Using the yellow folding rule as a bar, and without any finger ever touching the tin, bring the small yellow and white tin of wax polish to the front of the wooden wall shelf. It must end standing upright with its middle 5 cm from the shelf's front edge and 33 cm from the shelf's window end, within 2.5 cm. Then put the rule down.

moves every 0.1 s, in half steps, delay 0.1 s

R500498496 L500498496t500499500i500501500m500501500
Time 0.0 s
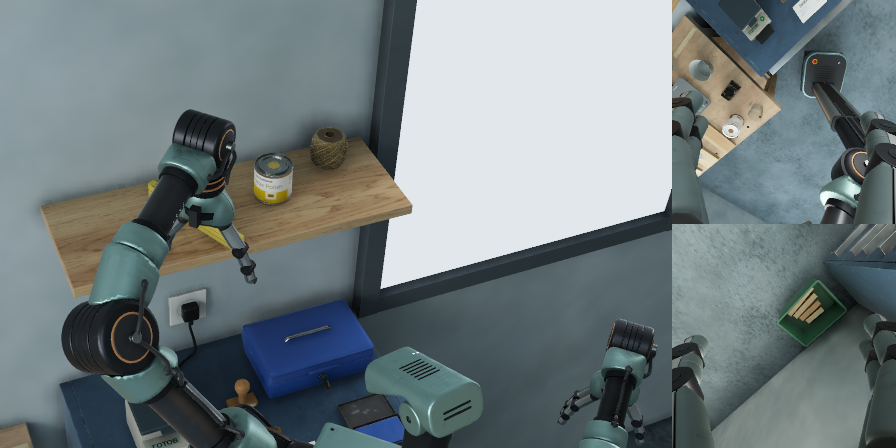C540 R650915599500600500407500536126t500425646i512574647m488574647e623874526 L464796574500600500593500464126t500575645i512426647m488426647e439767505

L504500493499502497500t500491500i500509500m500509500
L510504492497502493500t500488500i500512500m500512500
L519512486494504487500t500489500i500511500m500511500
L529518480488508481500t500492500i500511500m500511500
L537524476484512473500t500493500i500511500m500511500
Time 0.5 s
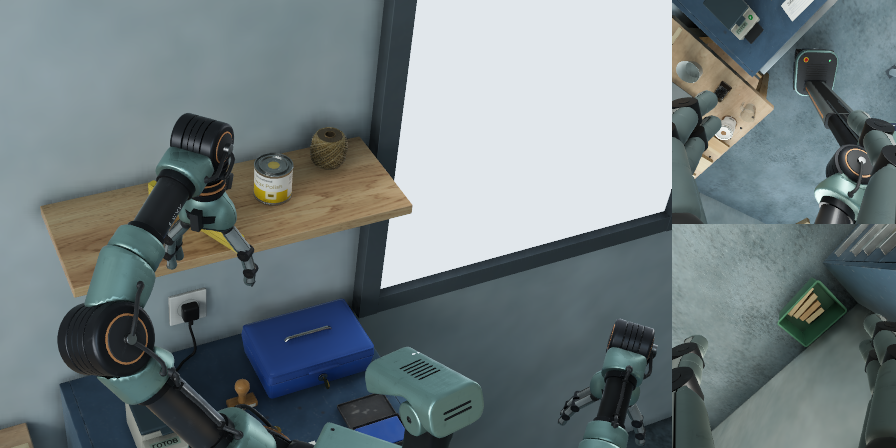C540 R651915599500600500407500536126t500425646i512574647m488574647e623874526 L467798573507600496592492462107t500563646i512438647m488438647e437769505

L540528473481512469500t500494500i500511500m500511500
L540528471480512468500t500494500i500511500m500511500
L537524471481514469500t500494500i500511500m500511500
L535522470481514469500t500493500i500511500m500511500
L536520469480514468500t500492500i500511500m500511500
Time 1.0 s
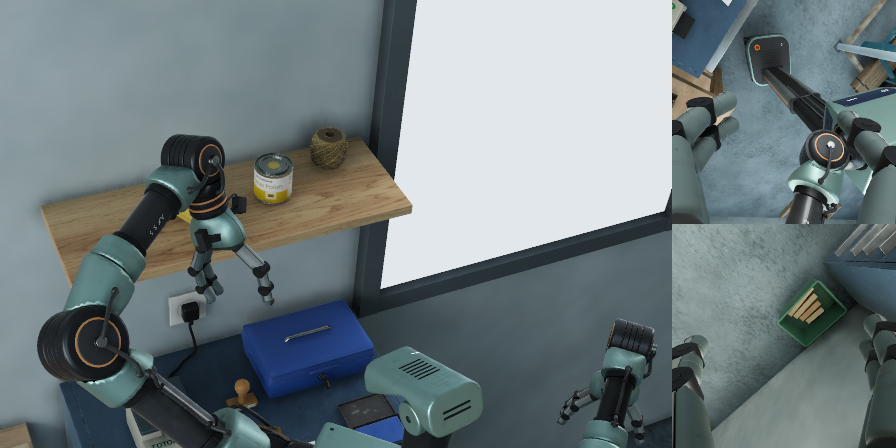C540 R650915599500600500407500536126t500425646i512574647m488574647e623874526 L478805566532592477580461455082t500554646i512455647m488455647e429777510

L531518470479512470500t500491500i500512500m500512500
L531516470479514470500t500491500i500510500m500510500
L528514470480514471500t500491500i500505500m500505500
R501498498 L526512469479514470500t500491500i500504500m500504500
L521508471479514470500t500489500
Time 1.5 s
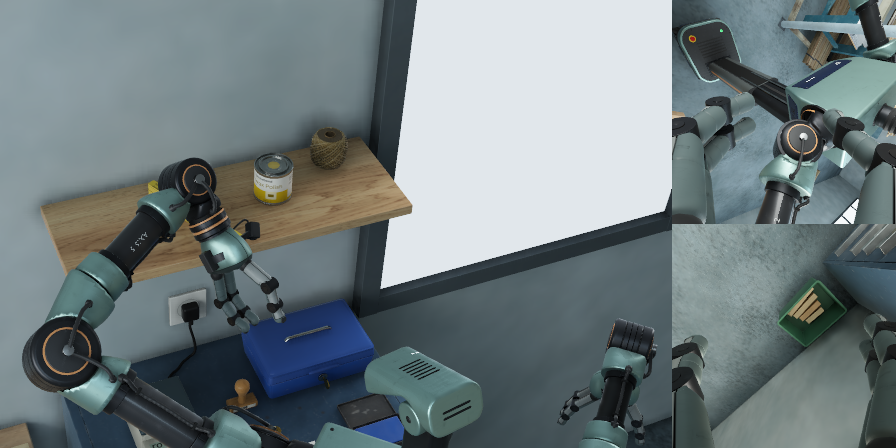C540 R650915599500600500407500536126t500425646i512574647m488574647e623874526 L486810558551573456560432457056t500541646i512468647m488468647e418792519

L518506471480516471500t500492498i500509498m500509498
L516504475479516473500t500497500i500501500m500501500
L515502476479518473500t500493498i500504499m500504499
L513498480479518473500t500499501i500497501m500497501e505602560
L513496480478518474500t500499500e510588551
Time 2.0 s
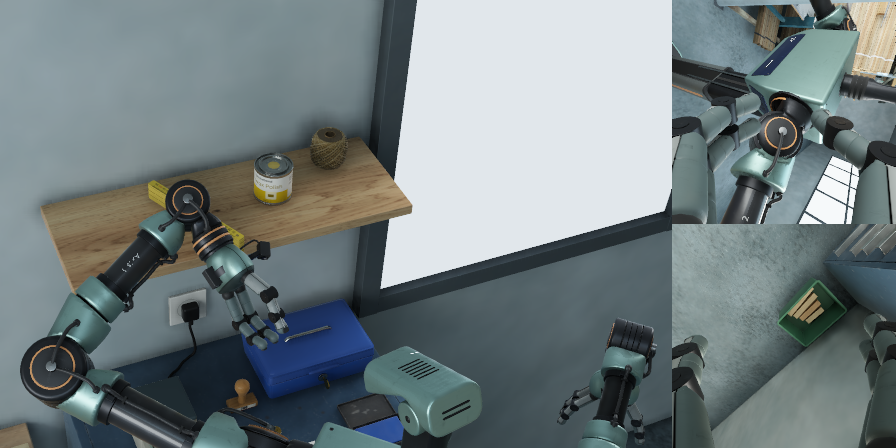C540 R650915599500600500407500536126t500425646i512574647m488574647e623874526 L491810552559548435533412465040t500530645i512473646m488473646e413817532

L508496484478520474500
L503496488478520474500t500501500
L502494489478522474500
L500492493480522476500
L500492500482524477500
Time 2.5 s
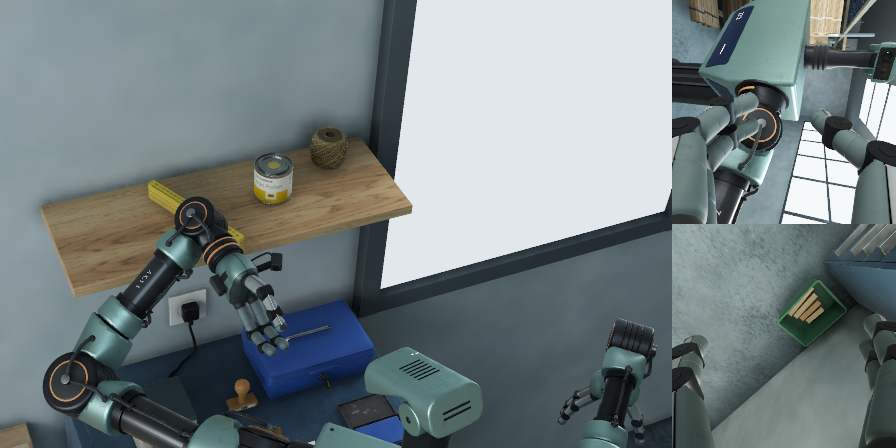C540 R650915599500600500407500536126t500425646i512574647m488574647e623874526 L492808549553519417505402481043t500531645i512471647m488471647e418839545

L501492503479524477500
L501490506481524478500
L500490507481524478500
L499492509482526477500
L497492512481526478500
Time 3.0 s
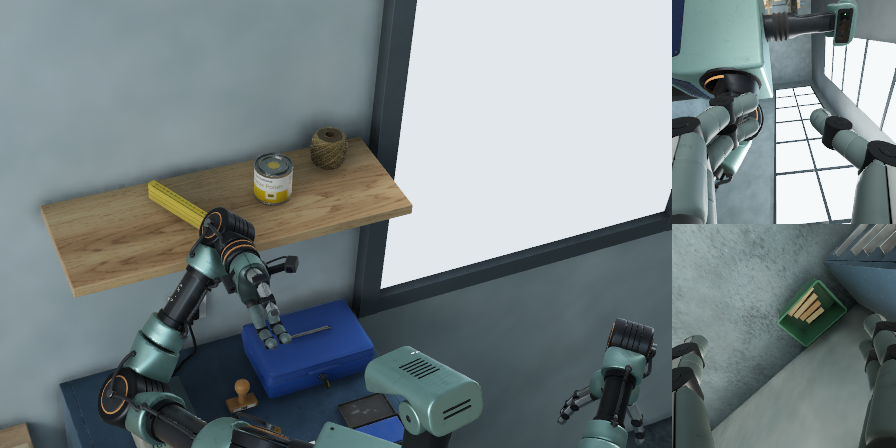C540 R650915599500600500407500536126t500425646i512574647m488574647e623874526 L491805552534493406482402501043t500531645i512471647m488471647e436862558

L495492516481524478500
L493494519481524478500
L492496524481526478500
L493496526482526479500
L492496528482526479500
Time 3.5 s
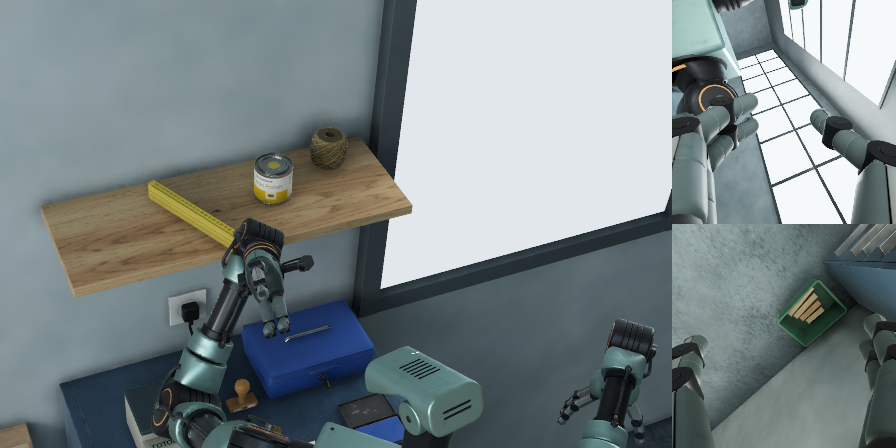C540 R650915599500600500407500536126t500425646i512574647m488574647e623874526 L489804558507471404465410525043t500531645i512471647m488471647e456876564

L489498529482526479500
L489500533481528478500
L488502535482528479500
L486504536482528479500
L486506541483528478500
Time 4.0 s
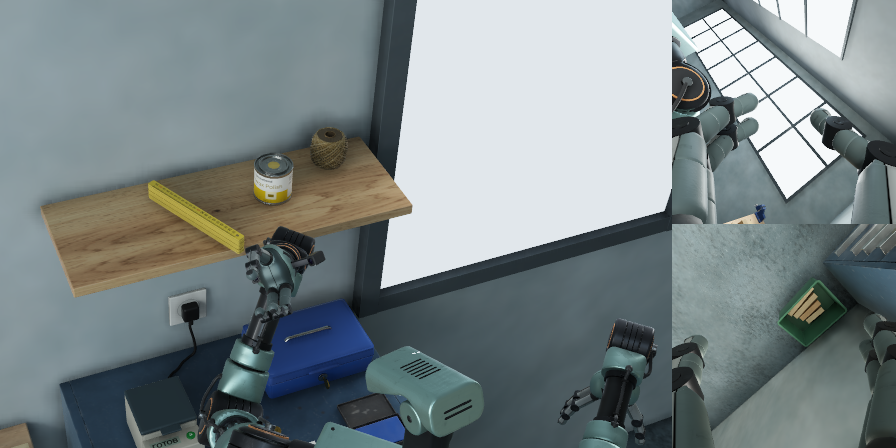C540 R651915599500600500407500536126t500425646i512574647m488574647e623874526 L485804568477457413458423549043t500531645i512471647m488471647e474883566

L488506542483526478500
L488506542483526478500
L487506544482528479500
L486506545482528479500
L486508545483528478500
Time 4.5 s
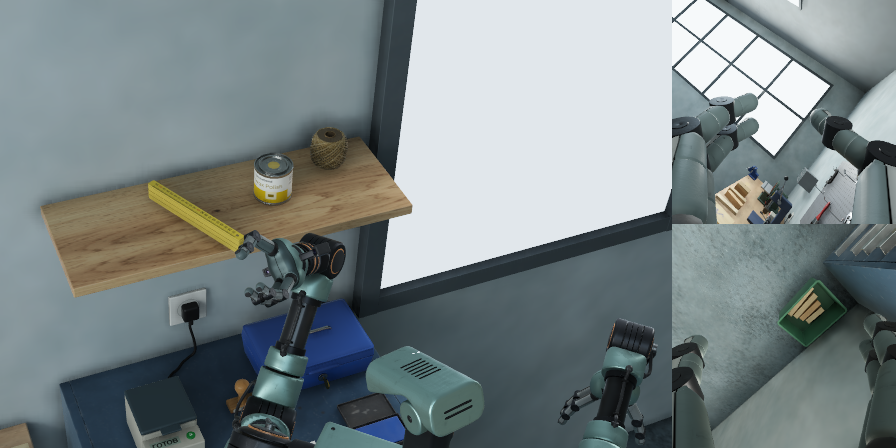C540 R651915599500600500407500536126t500425646i512574647m488574647e623874526 L481806581447452430460442571043t500531645i512471647m488471647e489885565

L486508545483528478500
L486508548483528478500
L485508550485528479500
L484508551485528479500
L484510551482528479500
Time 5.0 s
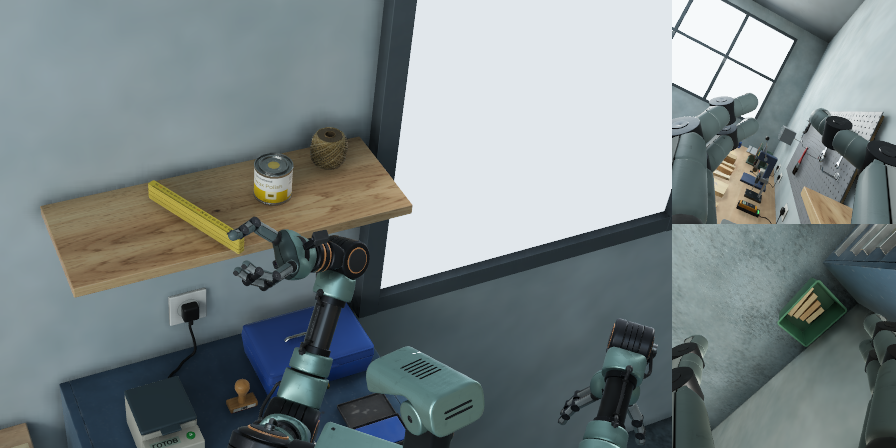C540 R651915599500600500407500536126t500425646i512574647m488574647e623874526 L476809596423457454470461587043t500531645i512471647m488471647e499884564

L483510553483528478500
L485512554483528478500
L485512557483528478500
L486512555485528479500
L485512554485530479500
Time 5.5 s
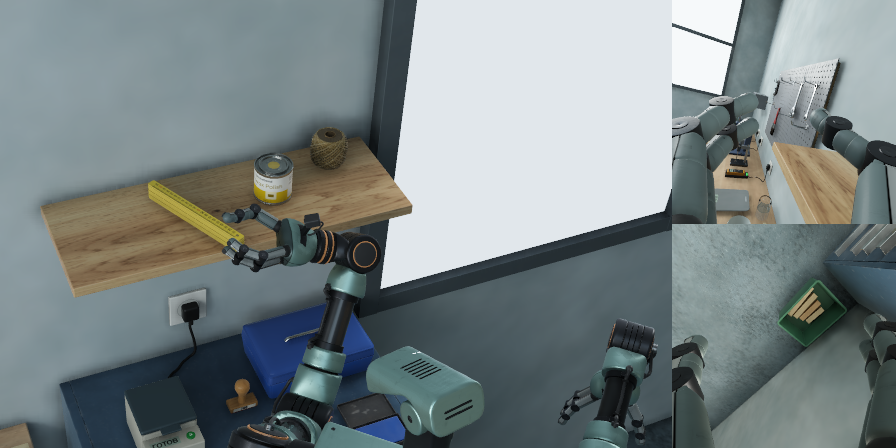C540 R651915599500600500407500536126t500425646i512574647m488574647e623874526 L472813612407469482488480597043t500531645i512471647m488471647e505882565

L486512553485528479500
L487510546487524480500
L490508539489520484500
L492504528491516487500
L495502516495510492500
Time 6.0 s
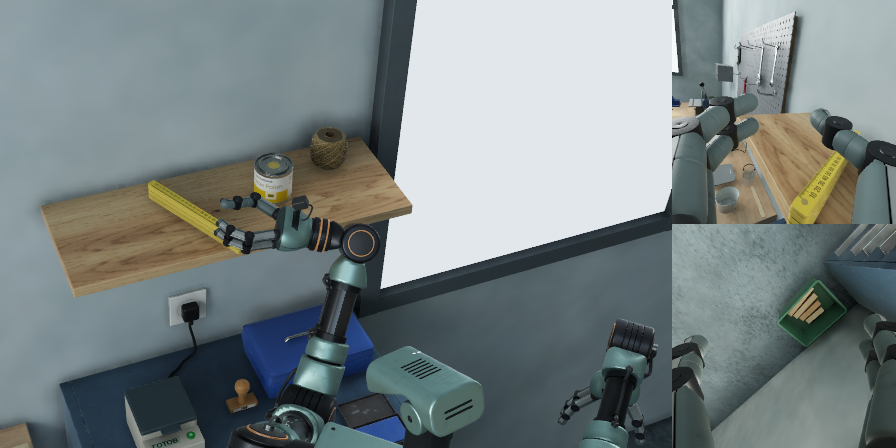C540 R651915599500600500407500536126t500425646i512574647m488574647e623874526 L469816626401485506507492599043t500531645i512471647m488471647e506879567

L497500508498506496500
hold
hold
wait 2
L499498494
L498496492
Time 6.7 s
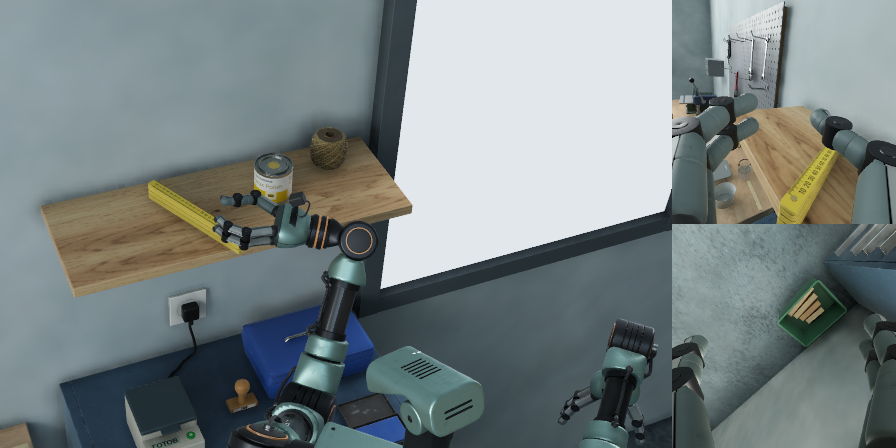C540 R651915599500600500407500536126t500425646i512574647m488574647e623874526 L468817628401488510511493599043t500531645i512471647m488471647e506878568

hold
hold
hold
L498498499499504497500
L497500501497508493500
L495500504493516489500
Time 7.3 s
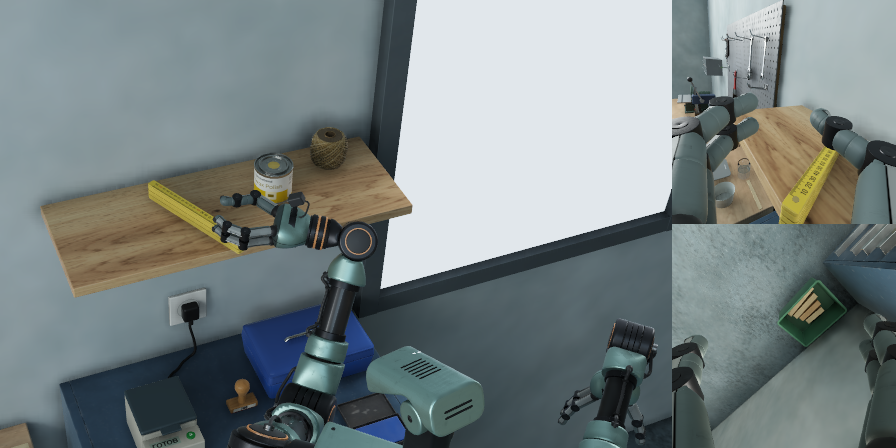C540 R651915599500600500407500536126t500425646i512574647m488574647e623874526 L468816628401489512512494599043t500531645i512471647m488471647e506878568

L495502508489522484500
L494502510488526481500
L492504509489528479500
L491504511488528478500
L491506514488526478500
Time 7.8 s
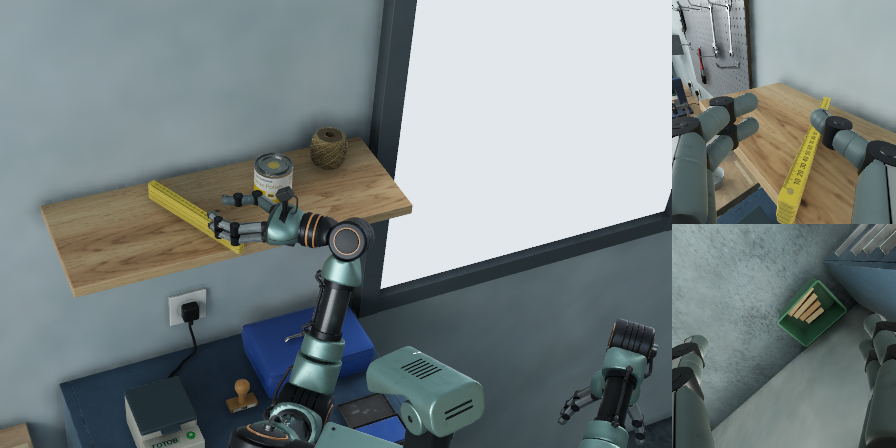C540 R651915599500600500407500536126t500425646i512574647m488574647e623874526 L467818632406507533533500594043t500531645i512471647m488471647e505878568

L491510514488526478500
L490514515488528481500t500496500i500505500m500505500
L488516516488528481500t500495500i500506500m500506500
L486522515488526481500
L486530515490522482500t500495500i500506500m500506500
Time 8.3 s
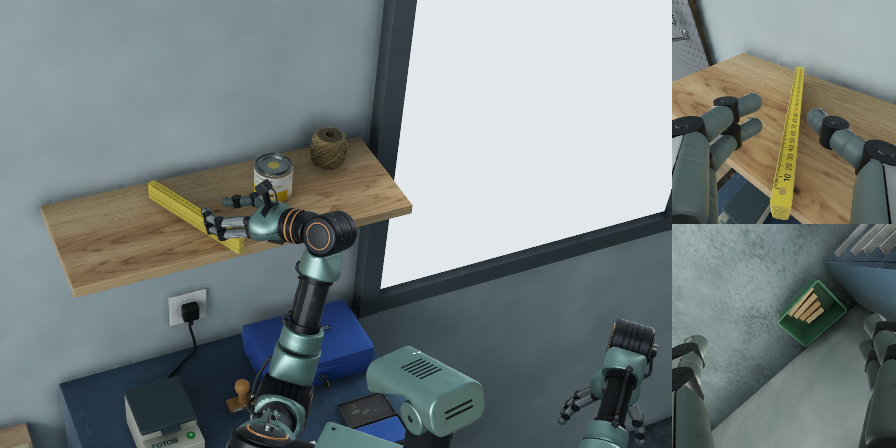C540 R651915599500600500407500536126t500425646i512574647m488574647e623874526 L465823637420528553556501583036t500527645i512475647m488475647e496876571

L485538516492518486500t500495500i500506500m500506500
L487538513496510491500t500495500i500506500m500506500
L490534508t500495500i500506500m500506500
L495522504t500495500i500506500m500506500
L497512501t500495500i500506499m500506499
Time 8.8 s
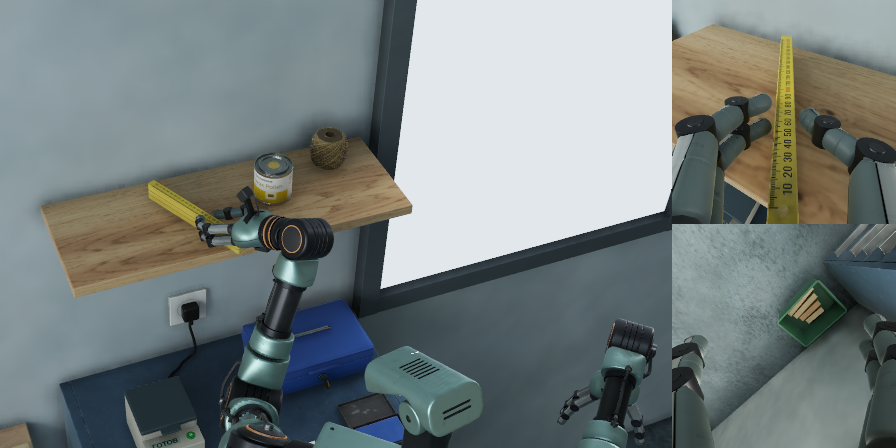C540 R650915599500600500407500536126t500425646i512574647m488574647e623874526 L461833642429537560564500577021t500520645i512483647m488483647e483878571

L499504497t500495500i500506499m500506499
Lt500495500i500506500m500506500
Lt500494497i500505498m500505498
Lt500482491i500514494m500514494
Lt500471483i500522488m500522488
Lt500469481i500524487m500524487
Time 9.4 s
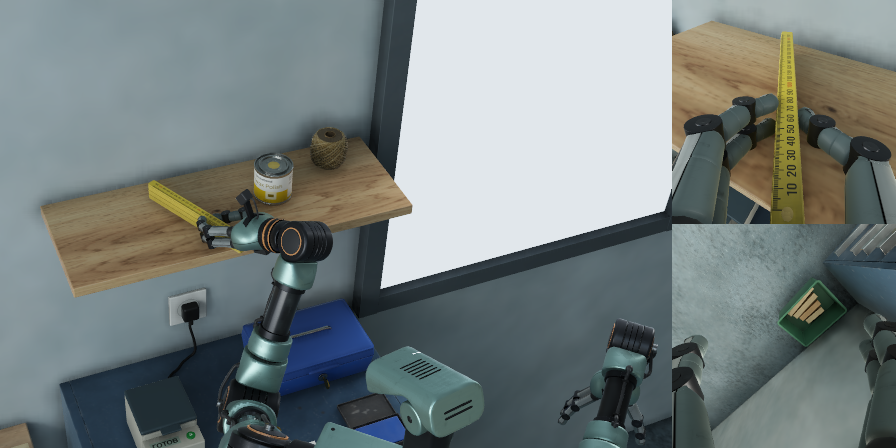C540 R651915599500600500407500536126t500425646i512574647m488574647e623874526 L461834642429537560564500577012t500517645i512488647m488488647e482879570

L502498497t500469482
L508492498i500524488
L516486501m500524488
L531476508504496500500
L545466512509492501500
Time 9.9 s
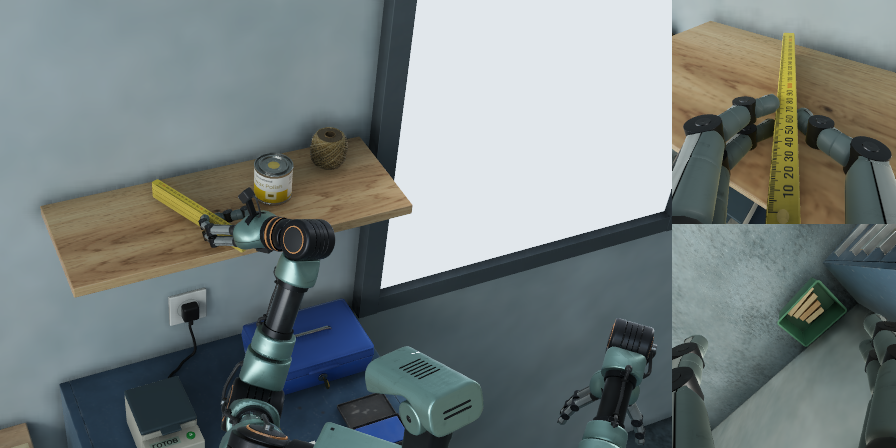C540 R650915599500600500407500536126t500425646i512574647m488574647e623874526 L463832643429537559564499577010t500516644i512488646m488488646e488877571

L558458513512490500500
L567454514511490502500
L570452516510492504500
L570452516510492504500
L568456517507492504500
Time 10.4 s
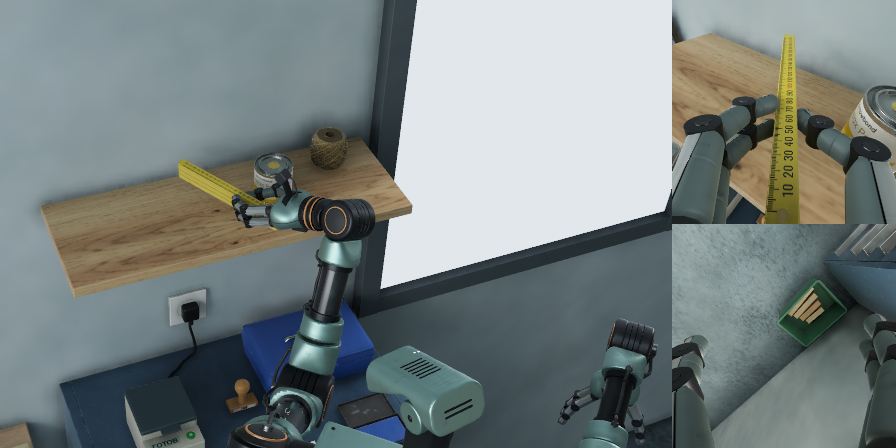C540 R651915599500600500407500536126t500425646i512574647m488574647e623874526 L478823647424532556557494582010t500516644i512488646m488488646e507870573

L571458519505494503500
L572464524505496503500
L570472528502498504500
L571480530499500502500
L567488533498502499500
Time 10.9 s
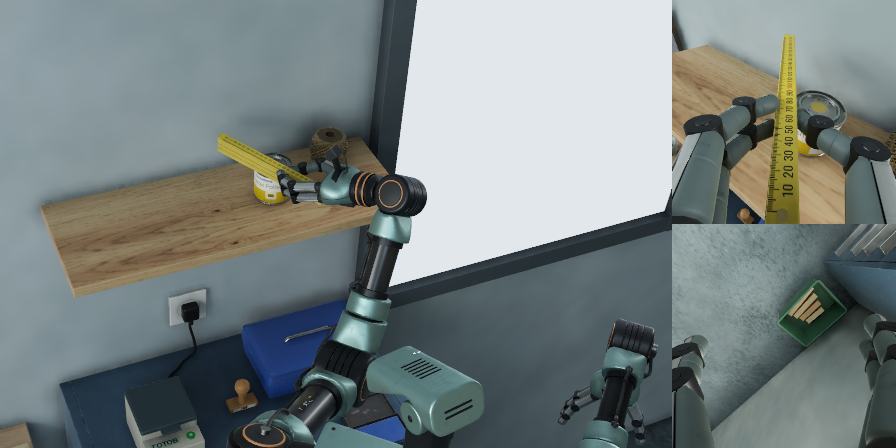C540 R651915599500600500407500536126t500425646i512574647m488574647e623874526 L498813654420527553553492584010t500516644i512488646m488488646e522855573

L564494533498506499500
L561498534497508498500
L558502532495510497500
L556504531495510497500
L550506526495510497500
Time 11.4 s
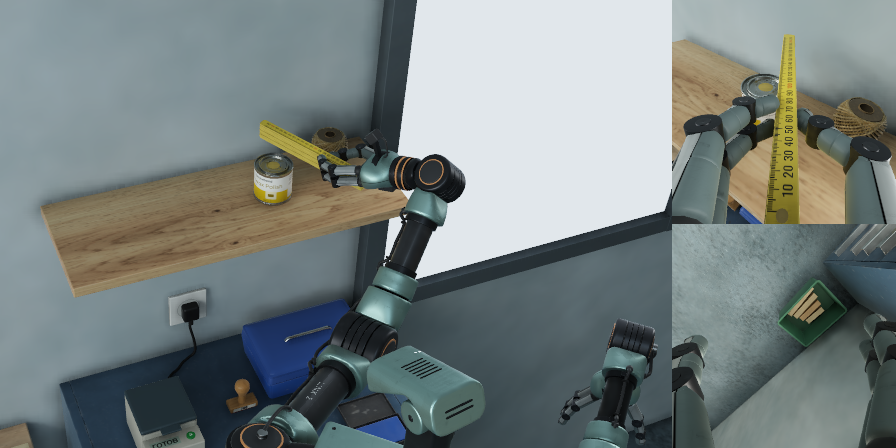C540 R651915599500600500407500536126t500425646i512574647m488574647e623874526 L516812664422530555557495582010t500515644i512488646m488488646e528838573

L541504521495510497500
L526504512497508498500
L512502503499506497500
L504500498
hold
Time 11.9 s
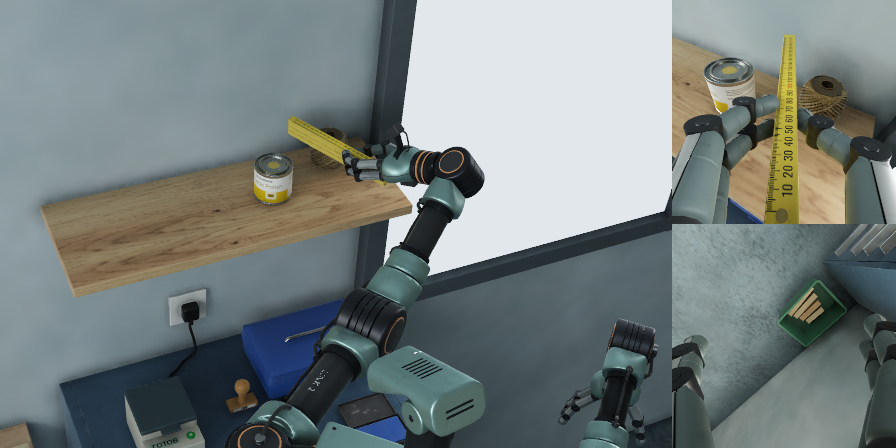C540 R651915599500600500407500536126t500425646i512574647m488574647e623874526 L526814670427534559562496578010t500515644i512488646m488488646e530826573

hold
hold
hold
L494498491
hold
hold
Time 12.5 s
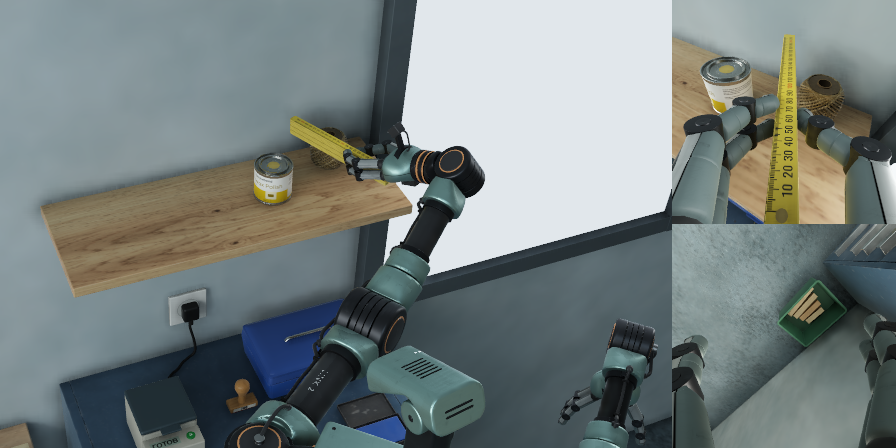C540 R651915599500600500407500536126t500425646i512574647m488574647e623874526 L526814670428534560563496578010t500515644i512488646m488488646e530826573

hold
L494506491
L491514487500498500500
L488526485499494497500
L485536483498492496500
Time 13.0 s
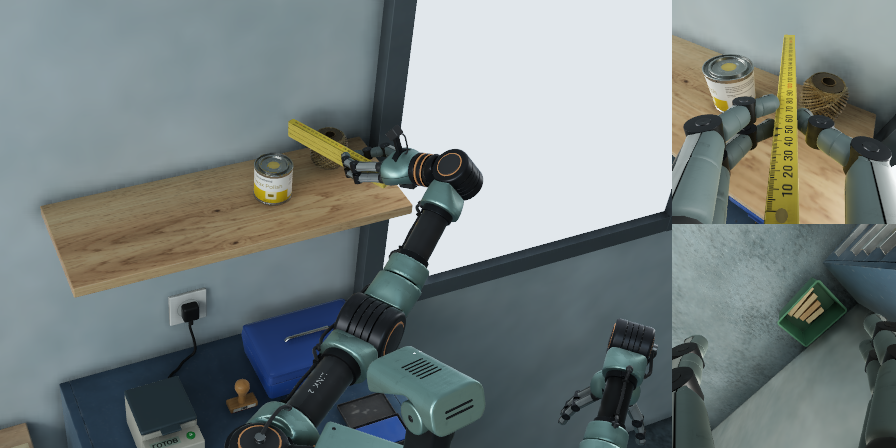C540 R651915599500600500407500536126t500425646i512574647m488574647e623874526 L525815669427534559562496578010t500515644i512488646m488488646e530829573

L483542482499490494500
R498498496 L484544480499490494500
L486538481499492497500
L484536480501492498500
L483528482506488502500
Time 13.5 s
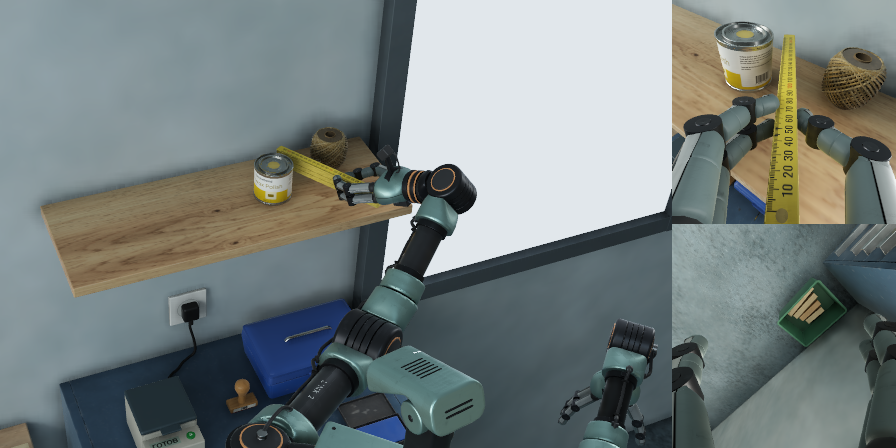C540 R651915599500600500407500536126t500425646i512574647m488574647e623874526 L522827666424538553555495583010t500515644i512488646m488488646e529839573

L484522480510484504500
L484510476508484503500t500471484i500525487
L483504470506484502500
L479500466504484500500i500527486m500527486
L477498462506484499500
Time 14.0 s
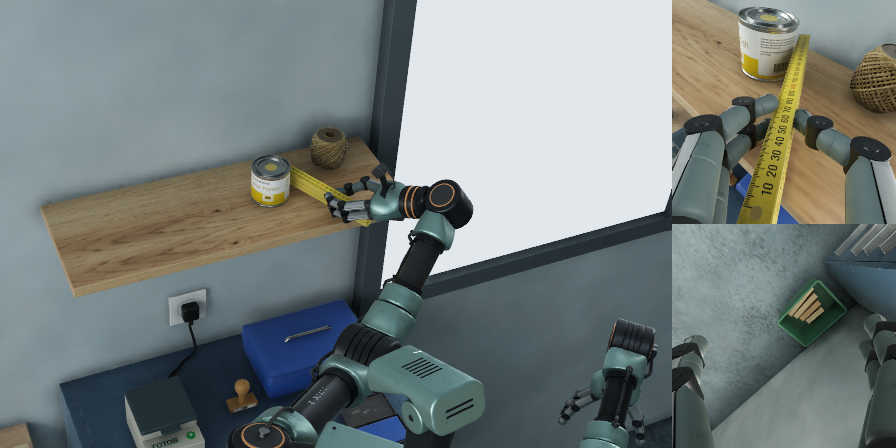C540 R651915599500600500407500536126t500425646i512574647m488574647e623874526 L518832661418534545545490589010t500514643i512487647m488487647e529846572

L478498460506484499500
L478498460504484498500
L478498460504484498500
L479498463506486499500
L483498468504488500500t500473486i500527485
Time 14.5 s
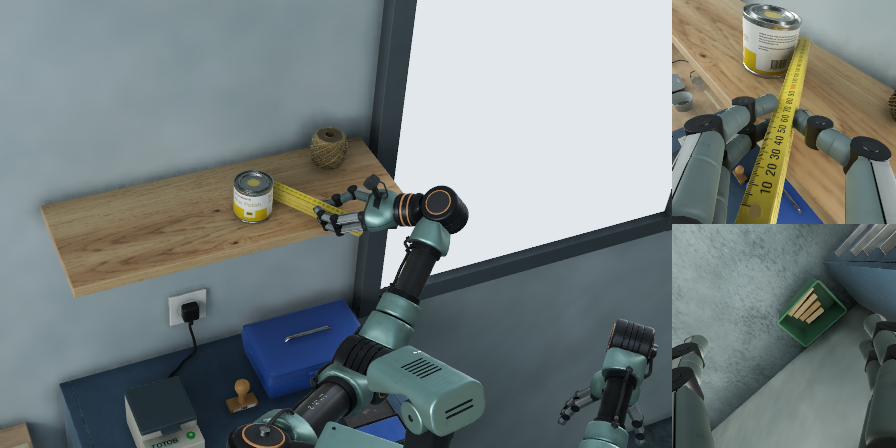C540 R651915599500600500407500536126t500425646i512574647m488574647e623874526 L513832652413534535532486594010t500514643i512487647m488487647e529851570

L487496473503490499500
L489498479502492501500
L493498489502494501500
L495496492
hold
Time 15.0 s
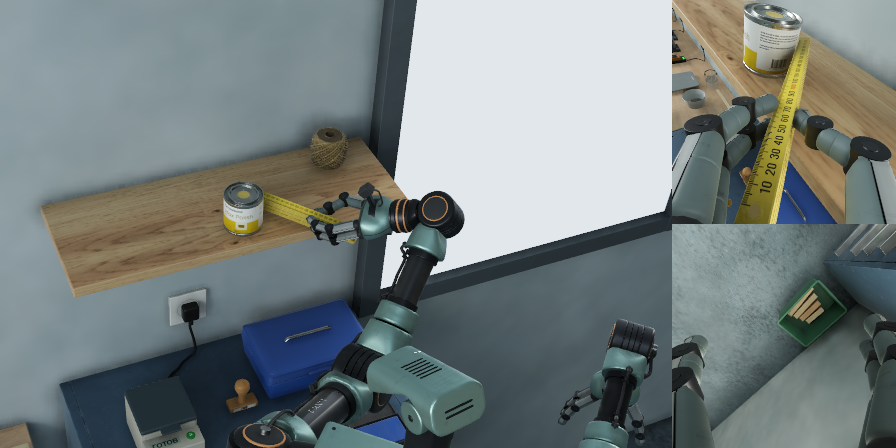C540 R651915599500600500407500536126t500425646i512574647m488574647e623874526 L510832646410533529525484595010t500514643i512487647m488487647e529855569

hold
hold
L498498496500500500500
L497496501
L495494511497502501500
L486492529493506500500
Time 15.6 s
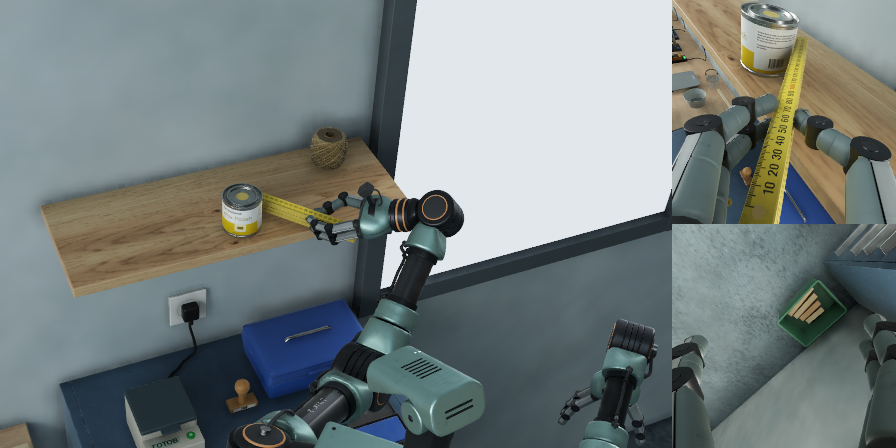C540 R651915599500600500407500536126t500425646i512574647m488574647e623874526 L510832647410533529525484595010t500514643i512487647m488487647e529854570

L474492550487508501500
L463496555486506503500
L456502548486504500500
L459508535488502500500
L467508522492502502500
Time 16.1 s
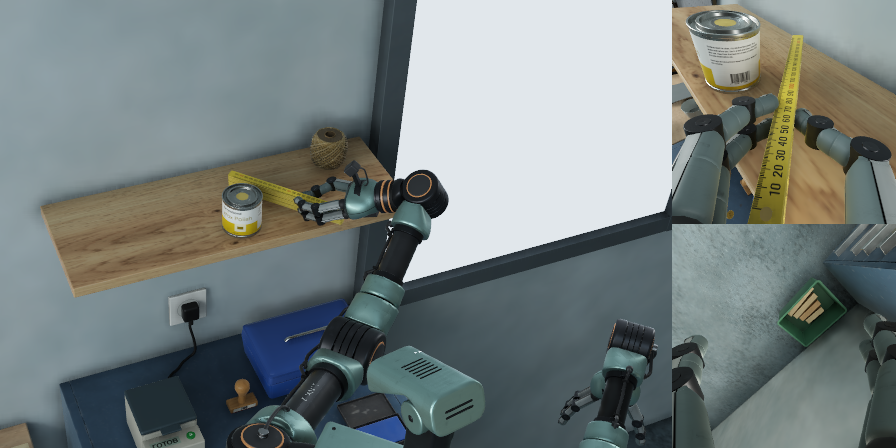C540 R651915599500600500407500536126t500425646i512574647m488574647e623874526 L501832660411536529529496596010t500515644i512487647m488487647e521841577

L480508509494502501500
L491504504
L496502500t500486494i500515493m500514493
Lt500499500i500500501m500501500
L497500493500500500500t500501500i500498500m500499500
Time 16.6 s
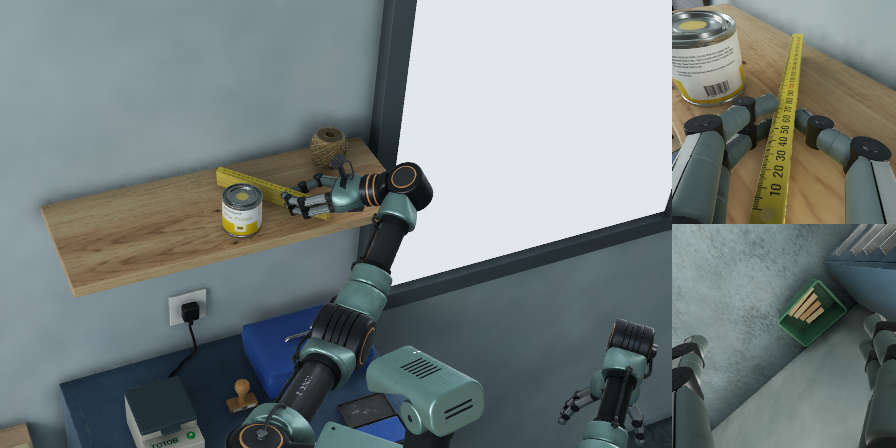C540 R651915599500600500407500536126t500425646i512574647m488574647e623874526 L498834664411536528530499595011t500515644i512487647m488487647e519839578

Lt500502500i500497500m500497500
Lt500503499i500497499m500497499
Lt500506500i500493499m500492499
L499498494t500507501
Lt500504501m500495500
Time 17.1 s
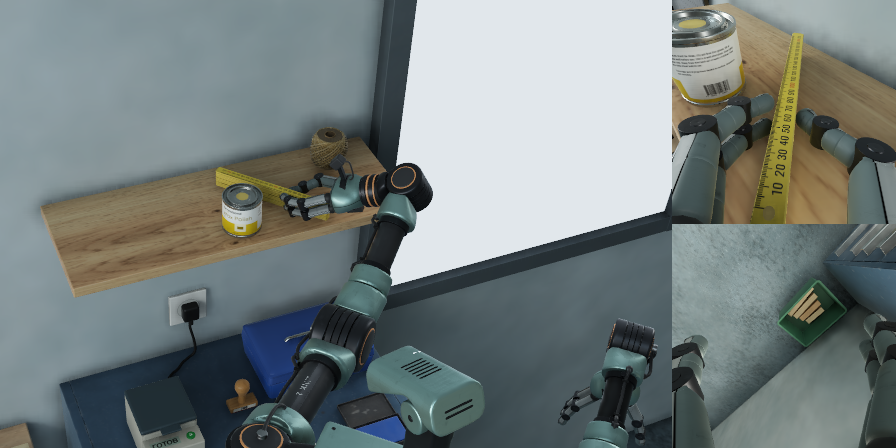C540 R651915599500600500407500536126t500425646i512574647m488574647e623874526 L498834664411536528530500595020t500520644i512483647m488483647e519840578

Lt500500501i500498500
hold
hold
hold
L497486493t500505500i500495500m500496500
L498472492
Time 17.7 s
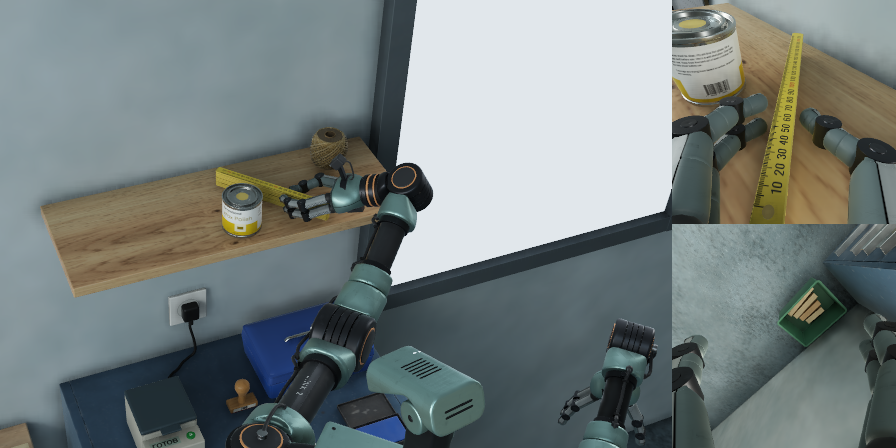C540 R651915599500600500407500536126t500425646i512574647m488574647e623874526 L498834664411536528530500595027t500522645i512478646m488478646e519840578

L500450486i500496500
L505432477t500504500i500497500m500496500
L511420464502500501500t500511500i500489500m500489500
L516420456t500519500i500481500m500481500
L517428454t500524500i500475500m500475500
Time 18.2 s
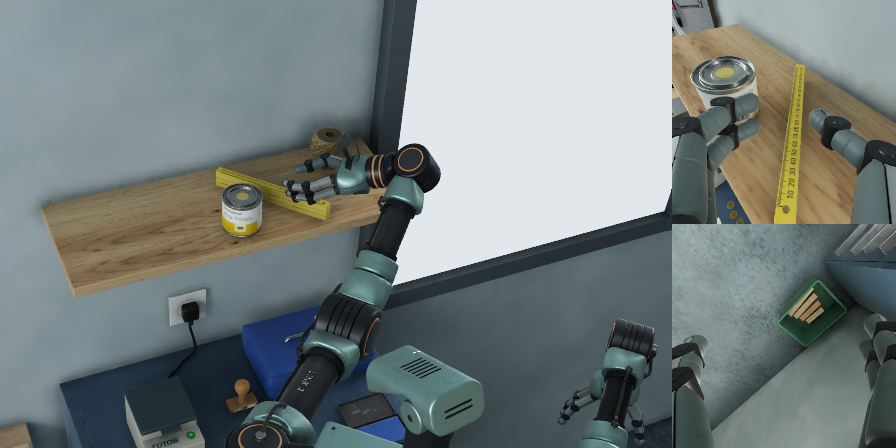C540 R651915599500600500407500536126t500425646i512574647m488574647e623874526 L500818659411536528530499595046t500533645i512469647m488469647e521833577

L514436459t500527500i500473500m500473500
L508456472t500529500i500472500m500472500
L502472482i500478500m500478500
L499486490t500513500i500486499m500486499
Lt500507499i500494499m500494499
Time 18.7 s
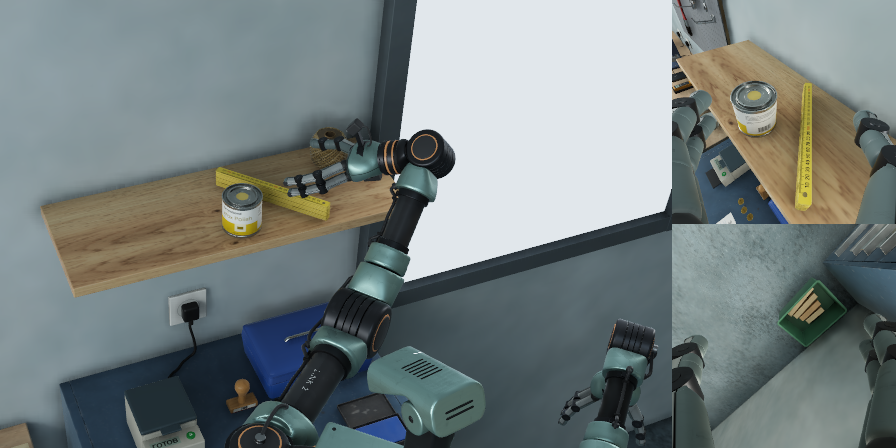C540 R651915599500600500407500536126t500425646i512574647m488574647e623874526 L503805652411536528530499595124t500571646i512430647m488430647e524829576

hold
Lt500501500
L497498493502500501500i500499500m500499500
hold
L498500496
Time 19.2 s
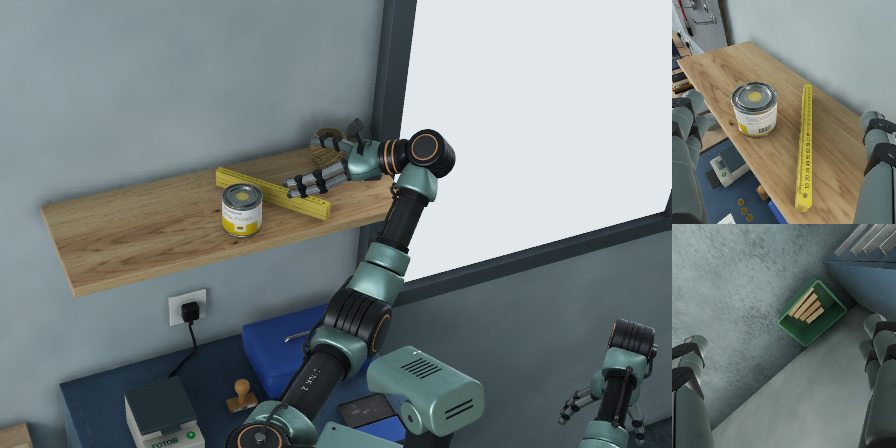C540 R651915599500600500407500536126t500425646i512574647m488574647e623874526 L503805652411535528530499595126t500575646i512426646m488426646e524829576

hold
hold
hold
hold
hold
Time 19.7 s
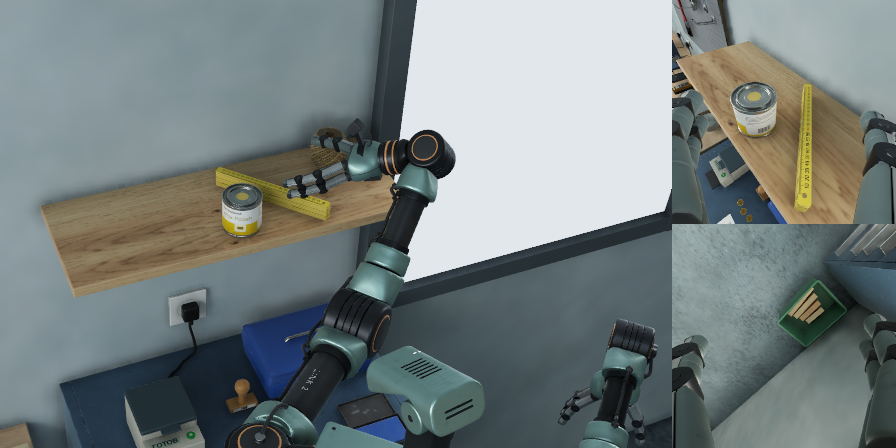C540 R651915599500600500407500536126t500425646i512574647m488574647e623874526 L503806652411535528530499595126t500575646i512426646m488426647e524829576

hold
hold
hold
hold
hold
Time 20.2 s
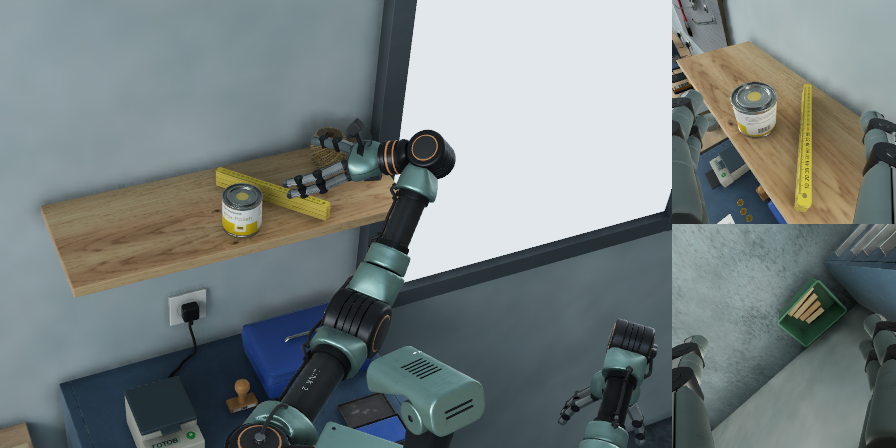C540 R651915599500600500407500536126t500425646i512574647m488574647e623874526 L503806652411535528530499595126t500575646i512426646m488426647e524829576

done
